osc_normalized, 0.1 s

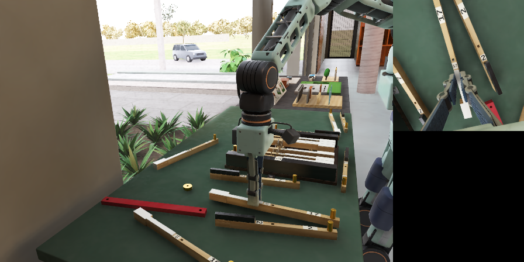R 387 532 30, 0 1 -100, 1 100 1, 10. Base. Camera 234 1129 405, 42 -85 -32, -90 -43 -5

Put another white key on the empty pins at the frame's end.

[-0.008, -0.080, 0.106, 0.001, -0.002, -0.150, 1.00, 0.000, 0.000, 0.000]
